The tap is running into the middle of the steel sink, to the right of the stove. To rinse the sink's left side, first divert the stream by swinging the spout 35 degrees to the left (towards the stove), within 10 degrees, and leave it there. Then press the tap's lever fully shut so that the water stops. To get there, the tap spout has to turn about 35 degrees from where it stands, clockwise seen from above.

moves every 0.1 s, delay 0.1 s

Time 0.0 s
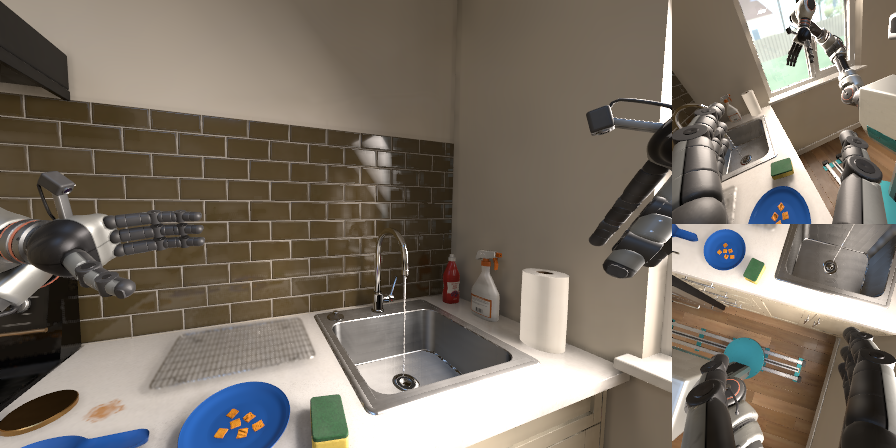C504 R575511311473590534577500563126t500425645i523574647m500574647r477574647e635515246 L441515330599509505502535406126t500576645i523426647m500426647r477426647e371576277

hold
B500497503
B500491512
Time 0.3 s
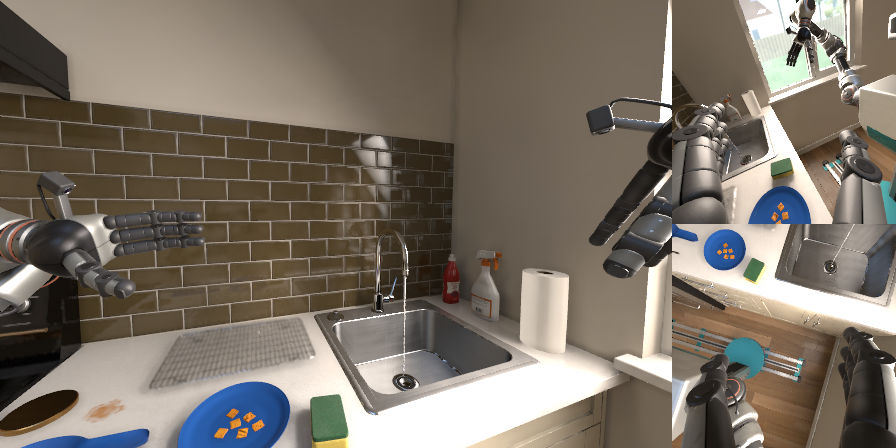C504 R575511311473590534577499563126t500425645i523574647m500574647r477574647e635515246 L441515330599509505502535406126t500576645i523426647m500426647r477426647e371576278

B500481523
B500471534
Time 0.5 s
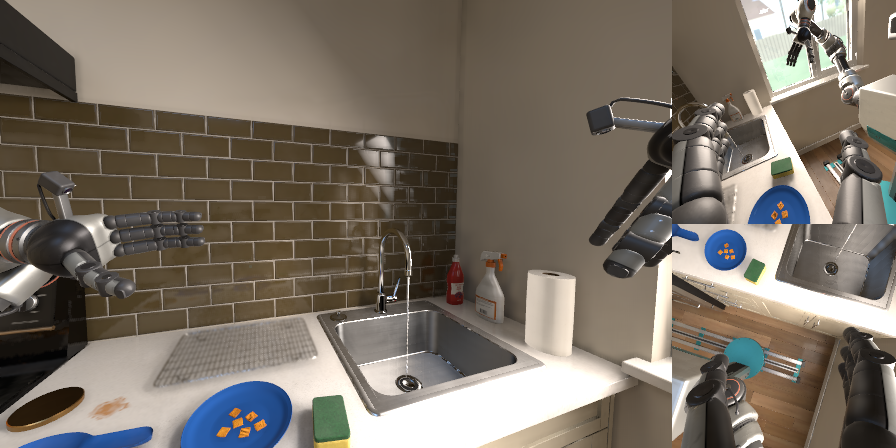C504 R575511311473590534577499563126t500425645i523574647m500574647r477574647e634515244 L441515330599509506502535406126t500576645i523426647m500426647r477426647e371576279

B499462544
B498454554
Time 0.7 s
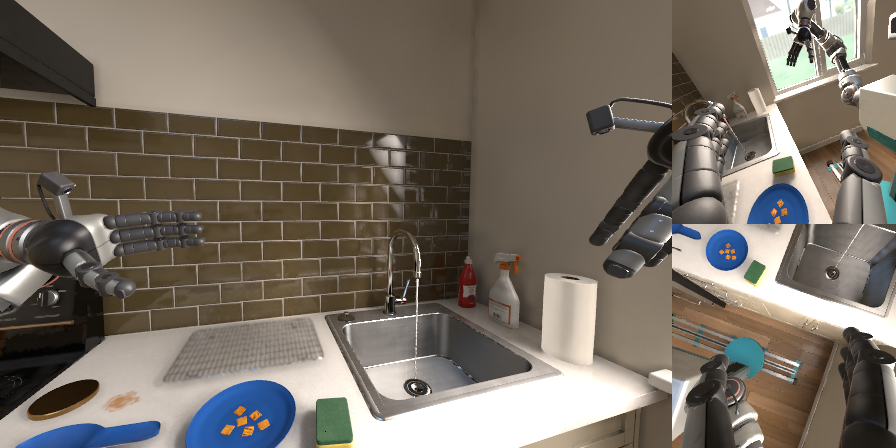C504 R575511311473590534577499563126t500425645i523574647m500574647r477574647e635514246 L441515330599509506502535406126t500576645i523426647m500426647r477426647e371576277

B496447561
B492442567
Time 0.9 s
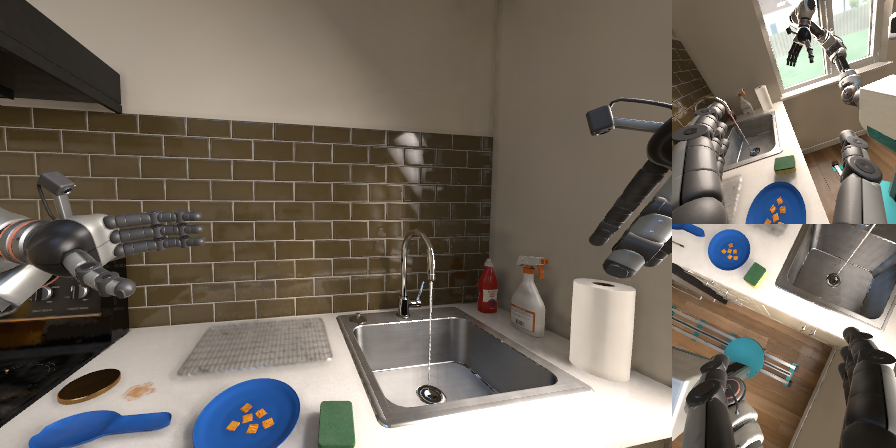C504 R575511311473590534577499563126t500425645i523574647m500574647r477574647e632514242 L441515330599509506502535406126t500576645i523426647m500426647r477426647e369576280

B488439572
B485437575
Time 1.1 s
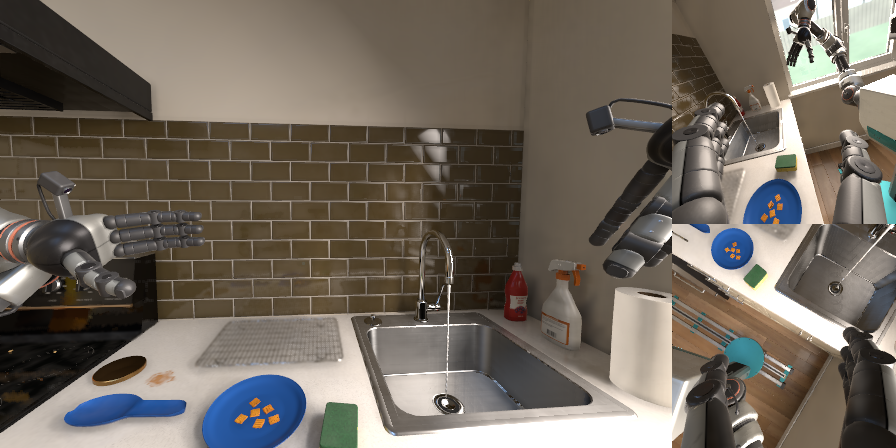C504 R575511311473590534577500563126t500425645i523574647m500574647r477574647e632514242 L441515330599509506502535406126t500576645i523426647m500426647r477426647e369576281

B481436575
B477438574
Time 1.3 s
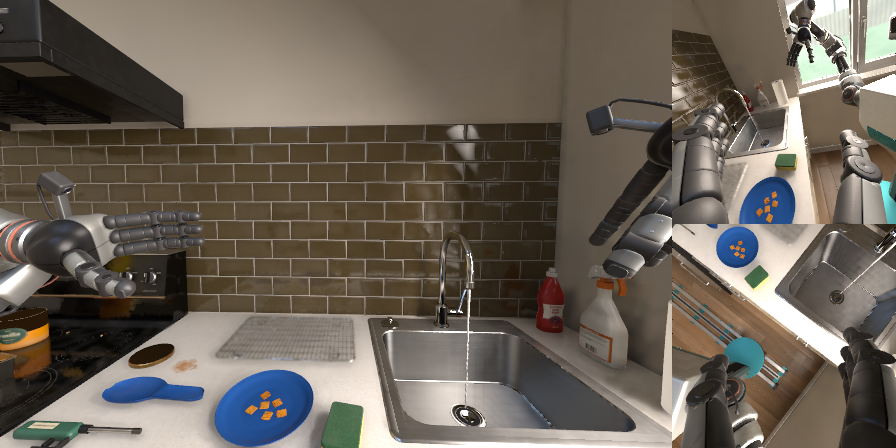C504 R575511311473590534577500563126t500425645i523574647m500574647r477574647e635514246 L441515330599509506502535406126t500576645i523426647m500426647r477426647e371576277

B475442572
B474448567
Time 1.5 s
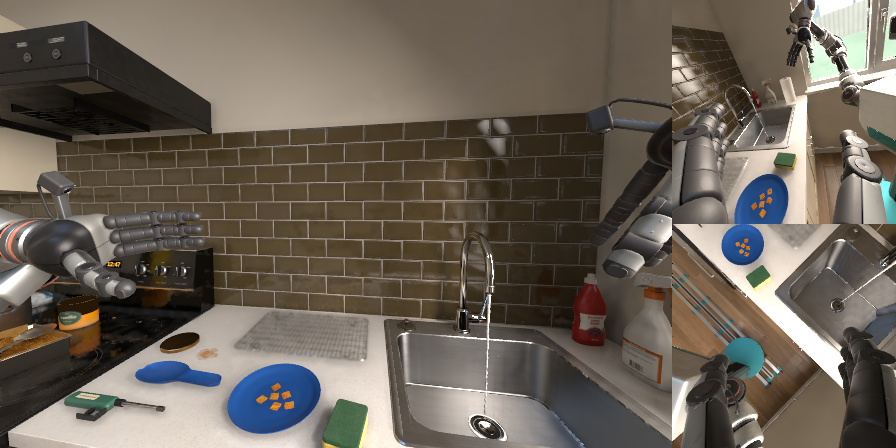C504 R575511311473590534577500563126t500425645i523574647m500574647r477574647e632514244 L441515330599509506502535406126t500576645i523426647m500426647r477426647e369576281

B474455561
B475462554
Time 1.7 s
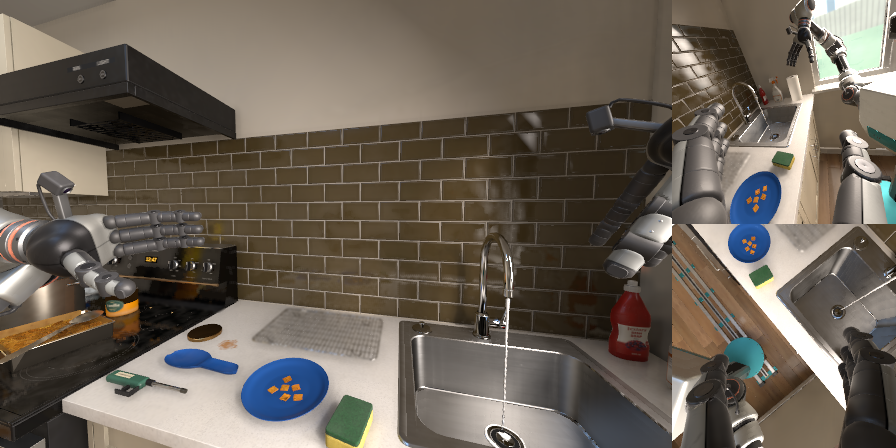C504 R575511311473590534577500563126t500425645i523574647m500574647r477574647e634514246 L441515330599509506502535406126t500576645i523426647m500426647r477426647e370576277

B478470545
B482477535
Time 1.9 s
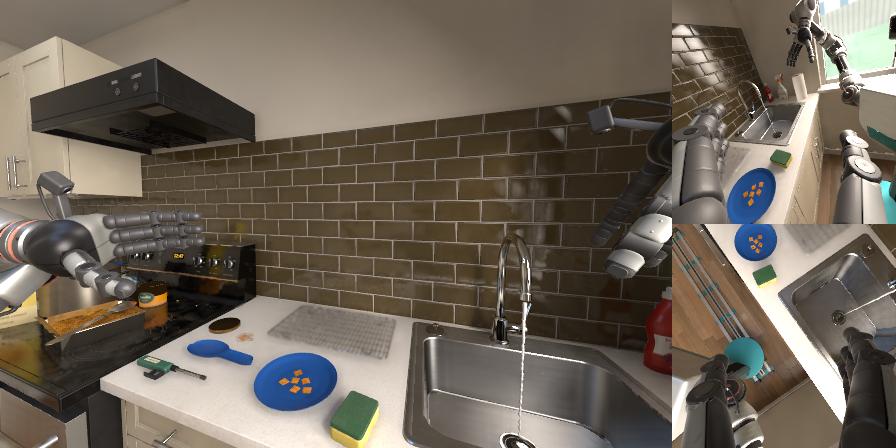C504 R575511311472590534577500563126t500425645i523574647m500574647r477574647e633514245 L441515330599509506502535406126t500576645i523426647m500426647r477426647e370576280

B488485524
B493493512
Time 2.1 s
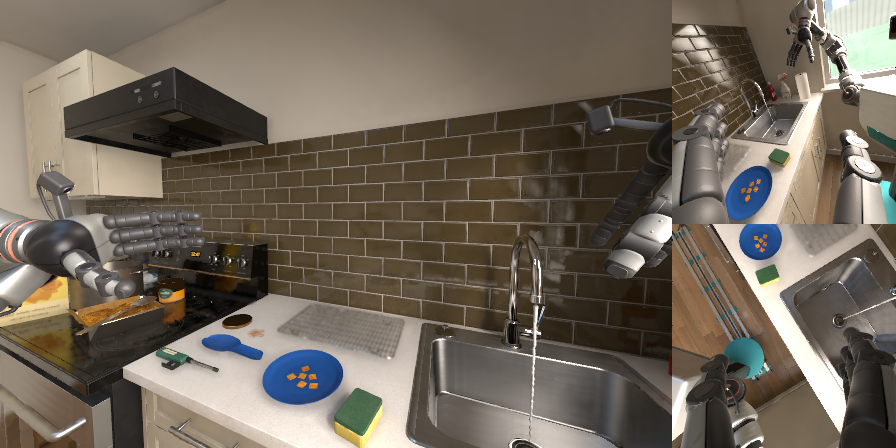C504 R575511311472590534577500563126t500425645i523574647m500574647r477574647e634515246 L441515330599509506502535406126t500576645i523426647m500426647r477426647e370576278

hold
hold
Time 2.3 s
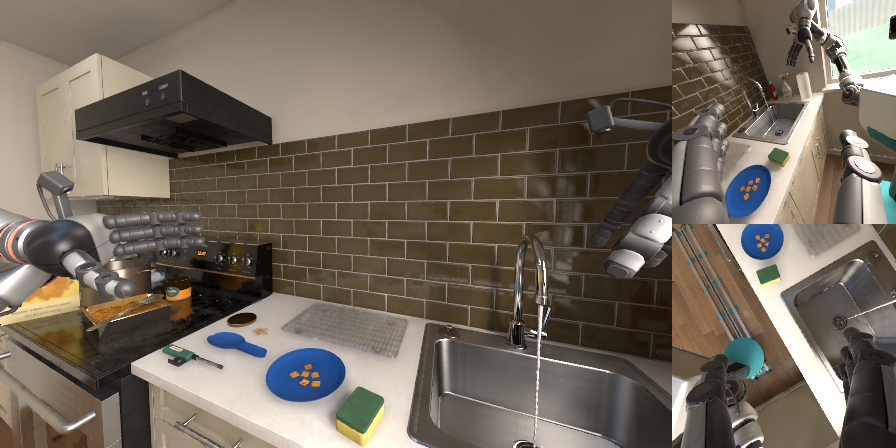C504 R575511311472590534577500563126t500425645i523574647m500574647r477574647e634515246 L441515330599509506502535406126t500576645i523426647m500426647r477426647e370576277

hold
hold
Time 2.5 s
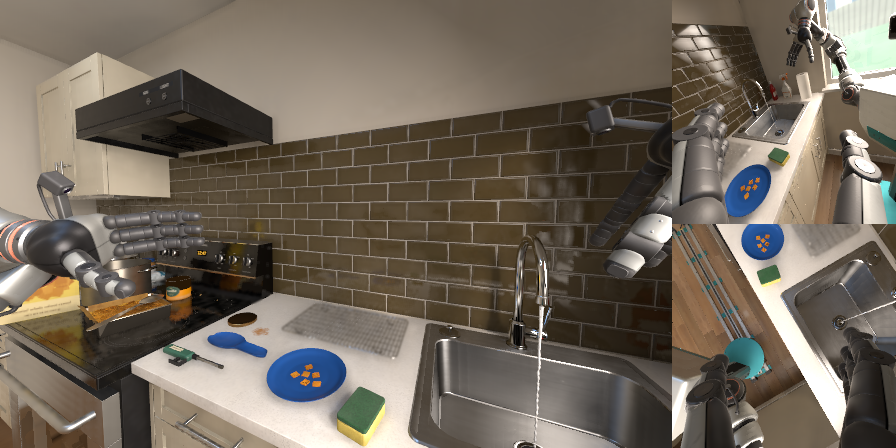C504 R575511311473590534577500563126t500425645i523574647m500574647r477574647e635514246 L441515330599509506502535406126t500576645i523426647m500426647r477426647e371576277

hold
hold
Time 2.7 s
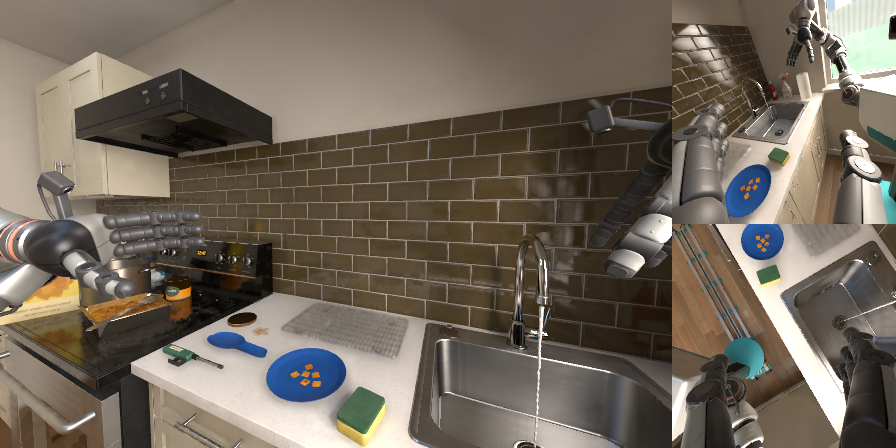C504 R575511311472590534577500563126t500425645i523574647m500574647r477574647e635515246 L441515330599509506502535406126t500576645i523426647m500426647r477426647e370576277

hold
hold
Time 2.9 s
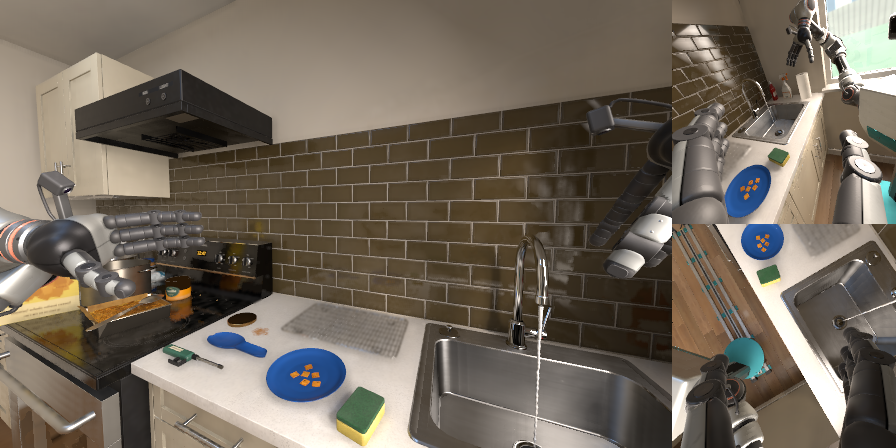C504 R575511311473590534577500563126t500425645i523574647m500574647r477574647e635515246 L441515330599509506502535406126t500576645i523426647m500426647r477426647e371576277

hold
hold
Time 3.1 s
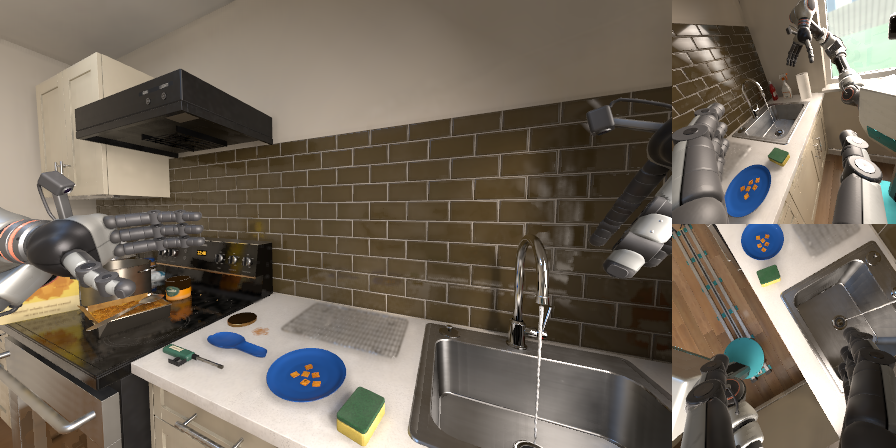C504 R575511311473590534577500563126t500425645i523574647m500574647r477574647e635515246 L441515330599509506502535406126t500576645i523426647m500426647r477426647e371576277

R506501509500503500500t500505500i500495500m500495500r500495500
R513503519500507500500t500511500i500489500m500489500r500489500
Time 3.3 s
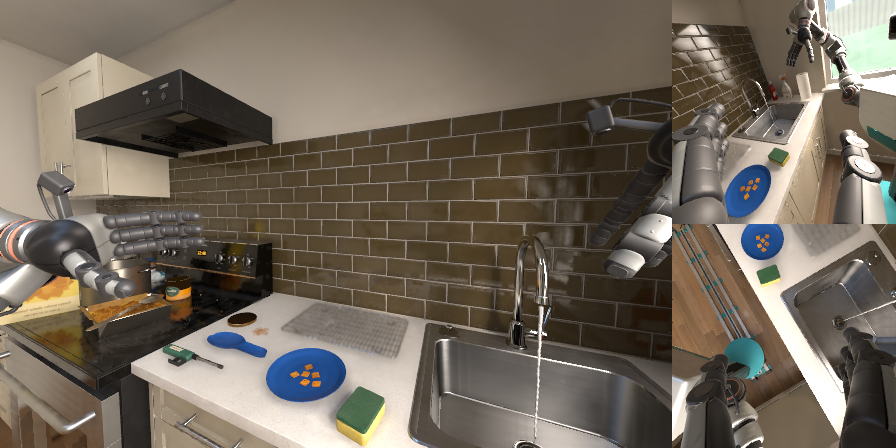C504 R576511312473590535578500562126t500425645i523573647m500573647r477573647e635514247 L441515330599509506502535406126t500576645i523426647m500426647r477426647e371576277

R519506530499511500500t500511500i500489500m500489500r500489500
R524507538500514500500t500510499i500489499m500489499r500489499
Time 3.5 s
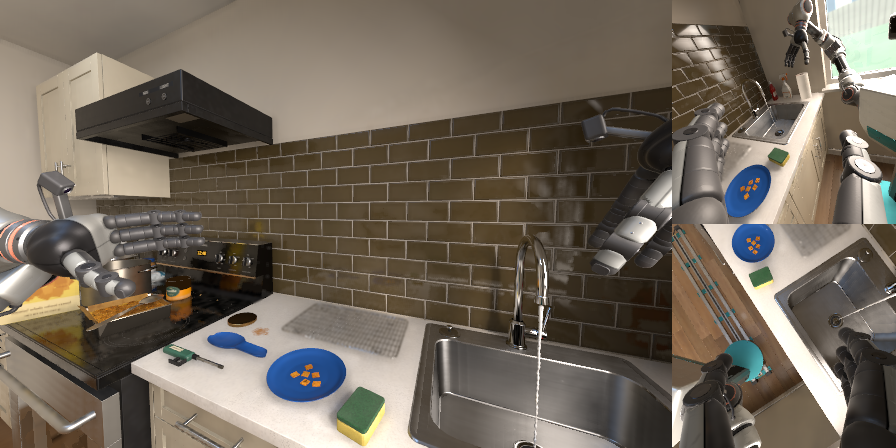C504 R582513321477590536585500553111t500435646i523563647m500563647r477563647e634514248 L441515330599509506502535406126t500576645i523426647m500426647r477426647e371576277

R527508542501516500500t500507499i500489499m500489499r500489499
R527508542501516500500t500507500i500489500m500489500r500489500
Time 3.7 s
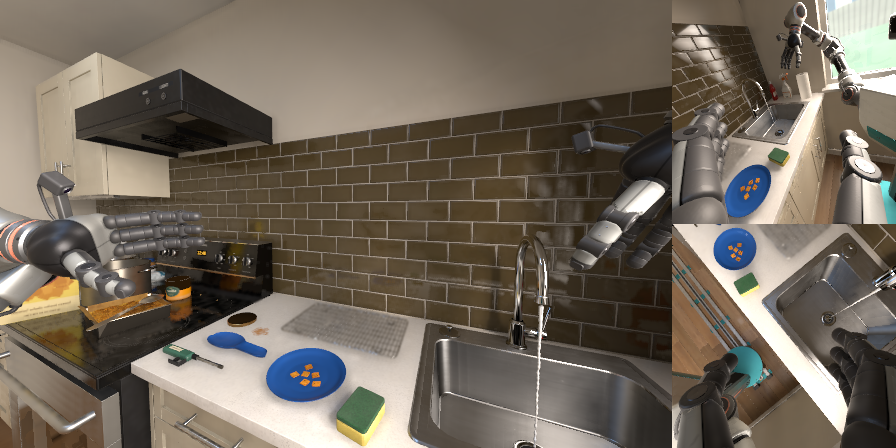C504 R588515330481590539590501543100t500439645i523556646m500556646r477556646e634514251 L441515330599509506502535406126t500576645i523426647m500426647r477426647e371576277

R527508541501516500500t500506500i500488500m500488500r500488500
R526508542502517501500t500507500i500487500m500487500r500487500
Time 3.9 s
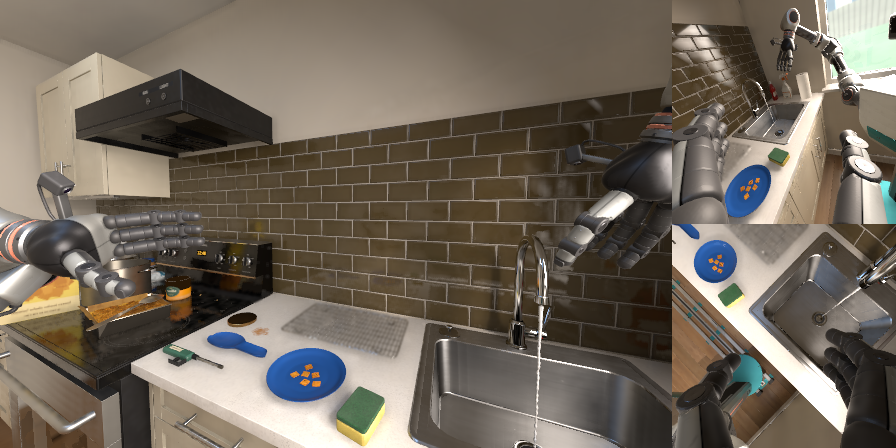C504 R592516337484590541594501534093t500441645i523552647m500552647r477552647e633513254 L441515330599509506502535406126t500576645i523426647m500426647r477426647e371576277

R526509542502517501500t500508500i500488500m500488500r500488500
R526510542502517501500t500509500i500488500m500488500r500488500
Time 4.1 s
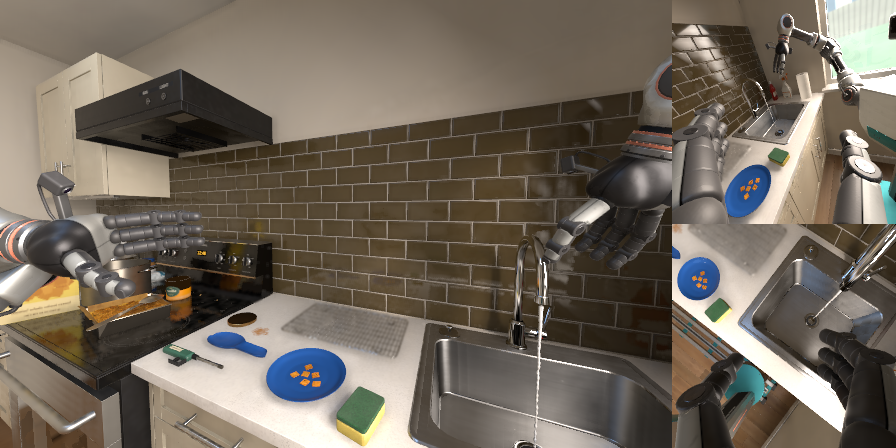C504 R598518347488590543598502522082t500445645i523544646m500544646r477544646e632511257 L441515330599509506502535406126t500576645i523426647m500426647r477426647e371576277

R526510542503517501500t500509499i500488500m500488500r500488500e492493514
R526511542504517501500t500510500i500495500m500495500r500495500
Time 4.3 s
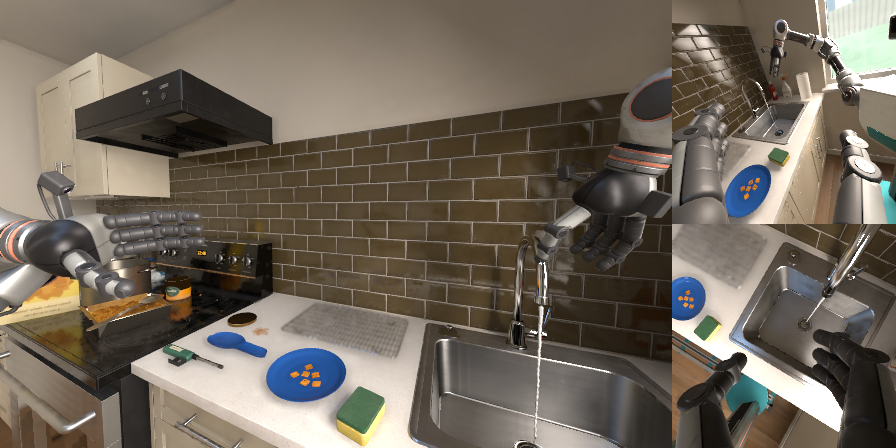C504 R604520356493589545600503509071t500449645i523537647m500537647r477537647e630510261 L441515330599509506502535406126t500576645i523426647m500426647r477426647e371576277

R525512541504517501500t500510500i500495500m500495500r500495500
R524513542504517501500t500511500i500497500m500497500r500497500
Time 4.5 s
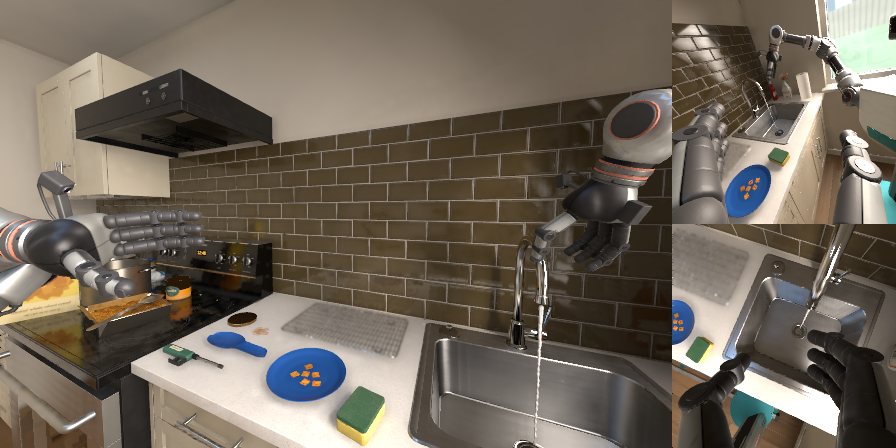C504 R611524368499588548600504494061t500456645i523534647m500534647r477534647e629509265 L441515330599509506502535406126t500576645i523426647m500426647r477426647e371576277

R524514542504516502500t500511500
R522515541504515502500t500503500i500497500m500497500r500497500
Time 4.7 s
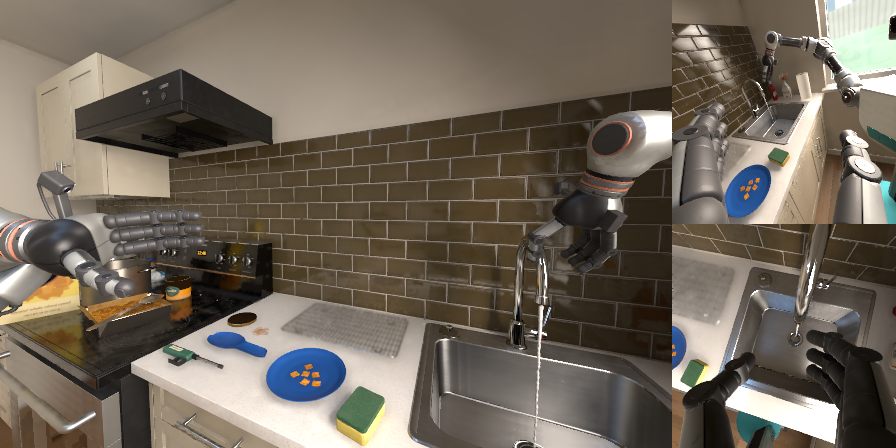C504 R617527377503587550598507482053t500461645i523533647m500533647r477533647e627509270 L441515330599509506502535406126t500576645i523426647m500426647r477426647e371576277

R518514535504512501500t500513498i500492499m500492499r500492499
R514512527503507500500t500504500i500499500m500499500r500499500
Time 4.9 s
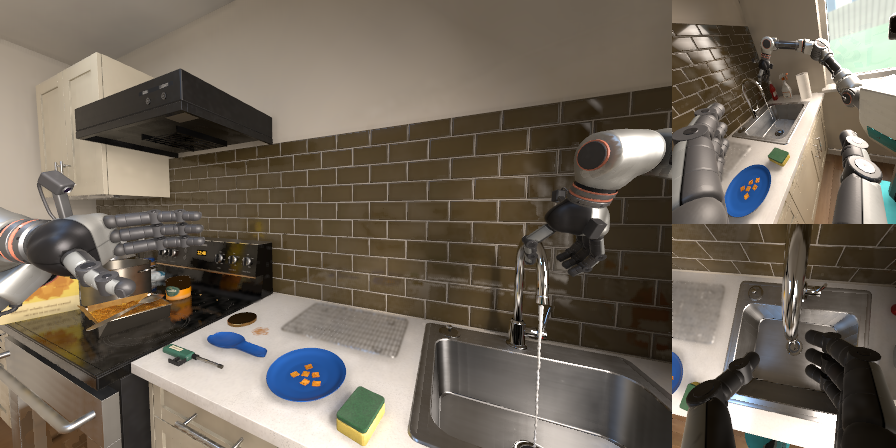C504 R620530384507586551596508475046t500465645i523529646m500529646r477529646e626509275 L441515330599509506502535406126t500576645i523426647m500426647r477426647e371576277

R509509518502503500500t500508499i500497500m500497500r500497500
R505506511t500500501i500503500m500503500r500503500 L500500499
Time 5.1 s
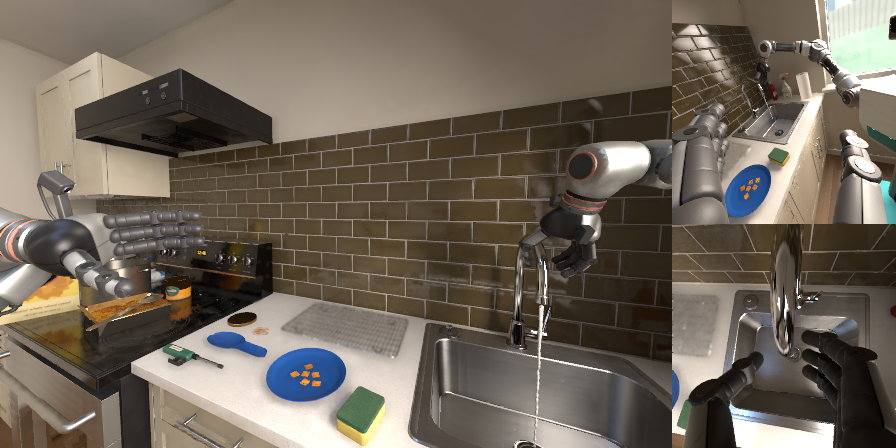C504 R622532387507585551596508473044t500467645i523529646m500529646r477529646e625510279 L441515330599509506502535406126t500576645i523426647m500426647r477426647e371576277

R503503506t500499500
Ri500503500m500503500r500503500
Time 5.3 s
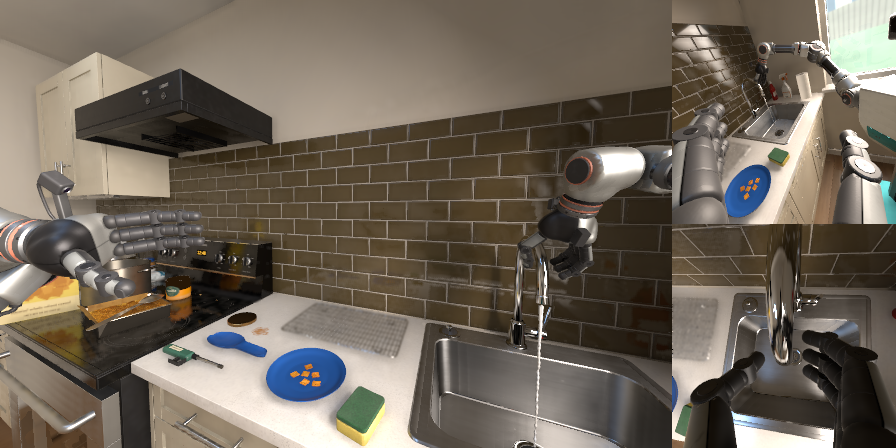C504 R622533389507585552596508473046t500467645i523531646m500531646r477531646e625510280 L441515330599509506502535406126t500576645i523426647m500426647r477426647e371576277

hold
hold
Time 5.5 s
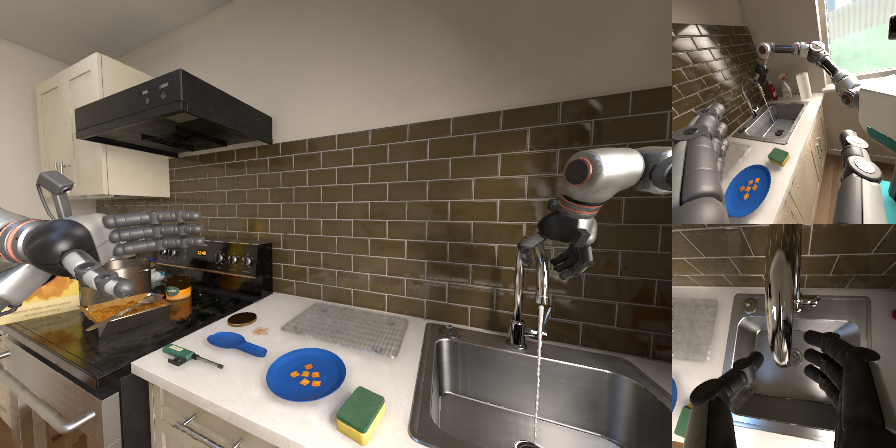C504 R622532389508585552596508473047t500467645i523531646m500531646r477531646e625510280 L441515330599509506502535406126t500576645i523426647m500426647r477426647e371576277

R500500501t500503500i500498500m500498500r500498500
R500499503t500508500i500492500m500492500r500492500
